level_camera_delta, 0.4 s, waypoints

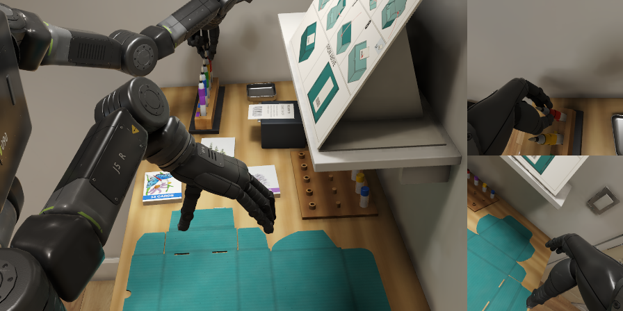R -39 545 682, 0 100 0, 100 0 9, 96, tips 15 -12 123, 21 106 124, 4 106 125, -13 107 122, -28 104 102. L -105 676 1594, 0 100 0, 57 0 -82, 9, tips 15 -34 124, 24 -58 125, 6 -59 125, -9 -40 63, -21 -39 57. Base. Camera 807, -3 54 84, 100 5 0

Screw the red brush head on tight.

R500500500500500500500 L500500499500566499491t500492498i499506498m500504499r500500496l500499497 B500500500
